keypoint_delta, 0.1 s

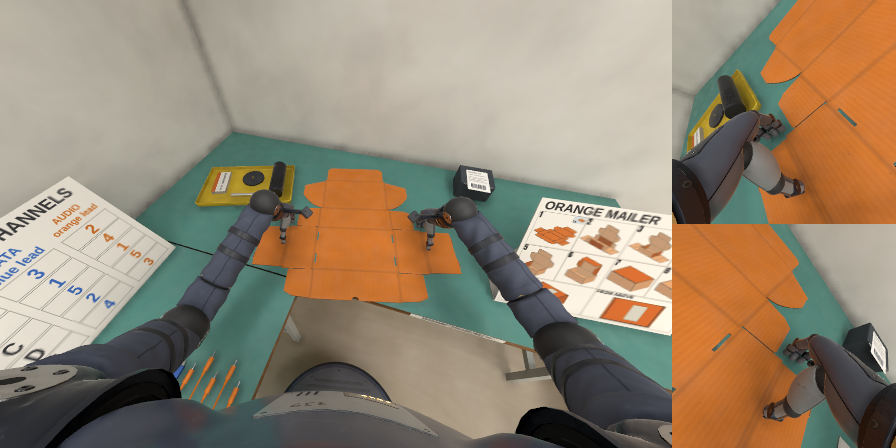R 296 612 438, 7 99 -12, -1 13 99, 84, tips 15 -3 124, 20 97 125, 4 96 125, -12 97 122, -27 94 107. L -167 611 462, -9 99 -12, -11 -13 -99, 83, tips 15 2 124, 21 -96 125, 4 -96 125, -12 -97 122, -27 -96 107. Base. Head 5 52. Camera 632, 0 78 62, 100 0 0

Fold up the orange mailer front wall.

R496503497500500502500501493t500500500i501499500m500500500r500500500l499503498 L504504497497498491498503500t500500500i500500501m500500500r500500500l500498500
